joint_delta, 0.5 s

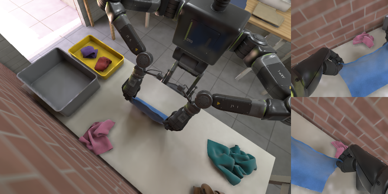R joints 111 34 -125 119 47 -60 103, 476 -111 196, 8 5 -100, 100 0 8, 0, tips 16 46 122, 16 59 126, 3 52 125, -12 49 122, -27 51 109. L joints 102 45 -116 120 41 -51 103, 475 104 196, 8 -30 -95, -100 0 -8, 0, tips 17 -47 122, 24 -55 126, 4 -53 125, -13 -48 122, -27 -50 109. Torso joints 350. Base. Camera 721 93 892, -38 -20 -90, -59 80 7

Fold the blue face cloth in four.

R457464492381545570435500t503526485i504479491m501493496r500500500l500500500 L474452484379563571442500t503476486i495519491m501508496r500500500l500500500 B500500500
